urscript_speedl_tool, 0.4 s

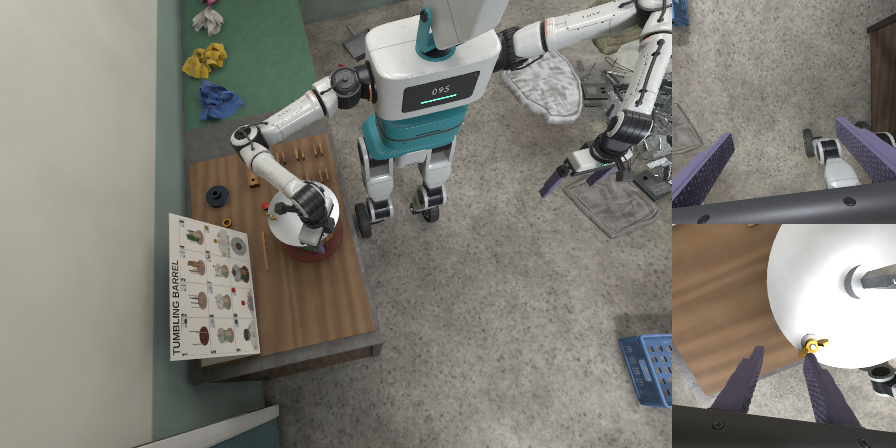R -126 948 362, 1 100 1, 33 -1 94, 50. L 574 923 490, 0 100 0, -98 0 -21, 128. Base. Camera 1163, -9 91 40, 100 10 0

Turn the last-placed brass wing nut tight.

speedl(in_tool([0.067, -0.026, 0.000, 0.00, 0.00, 0.00]), a=5) # right
rq_move(156) # right
speedl(in_tool([0.000, 0.000, 0.000, 0.00, 0.00, 0.00]), a=5) # left
rq_move(0) # left
set_base([0.000, 0.000, 0.000])
